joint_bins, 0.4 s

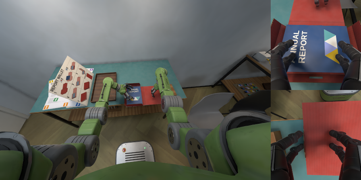R joints 7 22 40 24 38 -120 -55, 555 -268 23, -20 -4 -98, 1 100 -4, 62, tips 19 -39 146, 18 39 147, -18 42 147, -18 -39 147. L joints -3 17 36 29 76 -99 26, 580 -10 43, -1 -71 -71, -100 2 0, 104, tips 19 60 147, 18 -60 147, -18 -60 146, -18 60 146. Torso joints 725. Base. Head -5 55. Camera 103 -7 781, 57 -5 -82, -9 -100 0

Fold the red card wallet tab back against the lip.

134 126 134 129 131 122 125 91 128 137 128 128 119 128 128 121 127 128 125 128 128 127 128 128 128 128 128 209 128 128 128 128 128 128 128 128 128 128 128 129 128 128 128 128 128 128
